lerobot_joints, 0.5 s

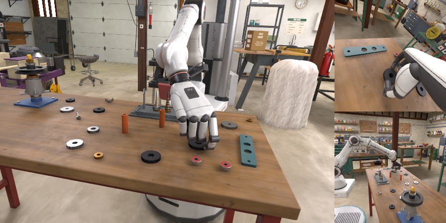R joints -12 28 89 28 50 -74, 681 262 10, -9 7 -99, 64 77 0, 30, tips 23 32 159, 23 102 160, 9 63 90, -14 60 80, -31 59 72. Torso joints 357. Base. Camera 1264 430 334, -84 -41 -35, -46 89 5
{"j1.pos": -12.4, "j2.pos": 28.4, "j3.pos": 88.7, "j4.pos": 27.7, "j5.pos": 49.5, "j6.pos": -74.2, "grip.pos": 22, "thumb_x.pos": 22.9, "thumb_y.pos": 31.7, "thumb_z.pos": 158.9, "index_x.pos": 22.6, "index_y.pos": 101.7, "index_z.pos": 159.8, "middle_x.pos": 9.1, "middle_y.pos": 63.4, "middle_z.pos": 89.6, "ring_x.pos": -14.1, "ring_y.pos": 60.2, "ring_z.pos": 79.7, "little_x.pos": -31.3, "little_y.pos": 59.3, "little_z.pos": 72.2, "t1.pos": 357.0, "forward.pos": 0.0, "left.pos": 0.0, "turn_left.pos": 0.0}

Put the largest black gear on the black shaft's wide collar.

{"j1.pos": -8.2, "j2.pos": 18.0, "j3.pos": 96.2, "j4.pos": 25.3, "j5.pos": 55.9, "j6.pos": -78.7, "grip.pos": 11, "thumb_x.pos": 24.3, "thumb_y.pos": 52.2, "thumb_z.pos": 152.1, "index_x.pos": 25.5, "index_y.pos": 81.7, "index_z.pos": 152.5, "middle_x.pos": 9.1, "middle_y.pos": 63.5, "middle_z.pos": 89.6, "ring_x.pos": -14.3, "ring_y.pos": 60.5, "ring_z.pos": 79.6, "little_x.pos": -30.8, "little_y.pos": 59.3, "little_z.pos": 72.1, "t1.pos": 357.1, "forward.pos": 0.1, "left.pos": -0.1, "turn_left.pos": 0.0}
